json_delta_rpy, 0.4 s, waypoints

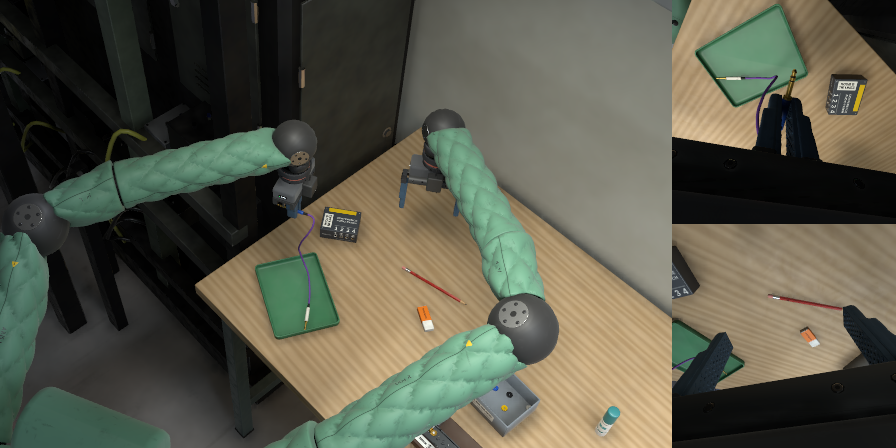R 677 -699 187, -16 5 -99, -32 -95 0, 110. L 665 -395 237, 0 0 -100, 86 -51 0, 7. Camera -439 -252 1665, 59 -13 -80, -16 -99 4

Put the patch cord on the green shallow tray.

{"right": {"position": {"x": 0.2, "y": -0.2, "z": -0.3}}, "left": {"position": {"x": -14.9, "y": 31.2, "z": -44.7}, "rotation": {"roll": -0.1, "pitch": -0.1, "yaw": 27.8}, "grip": 0.00}}
